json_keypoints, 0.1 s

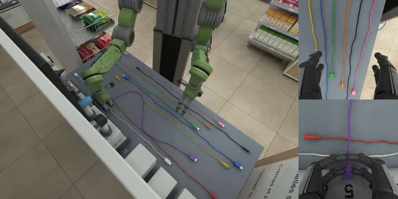R 531 -183 26, 0 0 -100, 34 94 0, 0, tips 19 -9 130, 18 5 130, -18 14 130, -18 -14 130. L 351 238 68, 0 0 -100, -96 26 0, 126, tips 18 74 147, 18 -74 147, -18 -74 147, -18 74 147. Base. Camera 842 216 821, -48 -20 -85, -39 92 1
{"right": {"points": [531.6, -183.3, 145.7, 527.7, -192.7, 25.8, 534.5, -173.9, 25.7], "thumb": [18.6, -8.7, 130.2], "index": [18.4, 4.9, 130.3], "middle": [-18.4, 13.9, 129.6], "ring": [-18.4, -14.0, 129.7]}, "left": {"points": [350.7, 238.1, 188.4, 280.2, 257.1, 68.4, 421.1, 218.6, 68.4], "thumb": [18.4, 74.0, 146.6], "index": [18.4, -74.0, 146.6], "middle": [-18.4, -74.1, 146.5], "ring": [-18.4, 74.1, 146.5]}, "base": [0.0, 0.0, 0.000]}

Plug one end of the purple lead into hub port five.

{"right": {"points": [531.2, -183.0, 146.0, 526.6, -194.8, 26.1, 535.1, -171.3, 26.0], "thumb": [18.6, -15.2, 129.1], "index": [18.4, 12.9, 128.8], "middle": [-18.4, 14.4, 129.1], "ring": [-18.4, -14.6, 129.2]}, "left": {"points": [350.3, 238.3, 188.4, 279.9, 257.2, 68.3, 420.9, 218.7, 68.5], "index": [18.4, -74.1, 146.5]}}
